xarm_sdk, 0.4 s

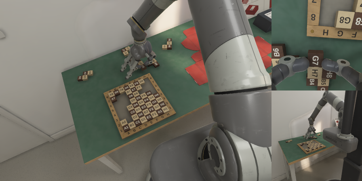R 669 19 44, 0 3 -100, -11 99 2, 21, tips 0 -26 158, 30 110 169, 0 19 160, -30 113 166. Base. Camera 43 188 775, 55 -9 -83, -33 -94 -12
arm.set_servo_cartesian([669.5, 18.5, 43.8, 178.6, 0.2, -173.5])
arm.set_gripper_position(119)
arm.move_thumb(0.0, -25.7, 158.2)
arm.move_index(30.3, 109.7, 169.1)
arm.move_middle(0.0, 19.0, 160.2)
arm.move_ring(-30.3, 113.4, 166.2)
base.move(0.0, 0.0, 0.0)

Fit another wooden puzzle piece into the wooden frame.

arm.set_servo_cartesian([614.3, 35.7, 66.7, 179.0, 0.6, -186.8])
arm.set_gripper_position(37)
arm.move_thumb(0.0, -18.0, 154.9)
arm.move_index(30.3, 109.4, 169.2)
arm.move_middle(0.0, 8.1, 154.5)
arm.move_ring(-30.3, 105.4, 171.2)
